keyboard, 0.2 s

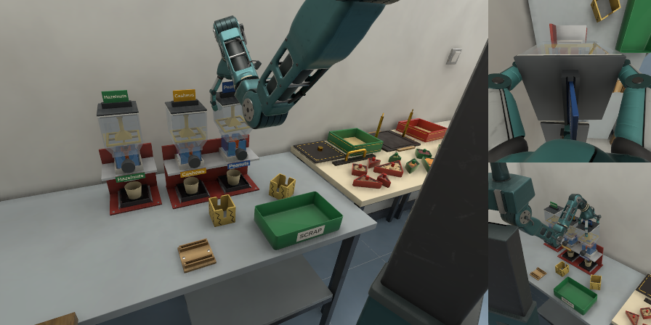R -29 270 886, 3 100 7, -12 7 -99, 117, tips 0 -70 153, 61 35 153, -52 30 155. Base. Camera 611, 2 49 87, 100 -4 0

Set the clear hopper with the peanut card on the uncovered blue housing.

> f6 x15 middle 1 1 0
